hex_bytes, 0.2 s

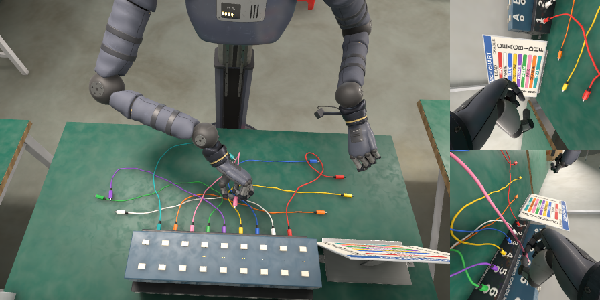R 46 816 279, -8 72 -69, 99 1 -10, 2, tips 18 35 107, 18 58 108, 7 45 62, -10 43 55, -22 42 50. L 453 784 399, 66 72 -21, 30 0 95, 9, tips 18 -29 106, 18 -64 107, 7 -43 74, -10 -40 66, -21 -39 59. Base. Camera 1760, 2 87 49, 100 -2 0

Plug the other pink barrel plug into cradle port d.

6CE8CD875796805792FFF800800800800800800800800800800800800800800800800800800800800800E5A800800800800800800800800800800800800800800800800800800
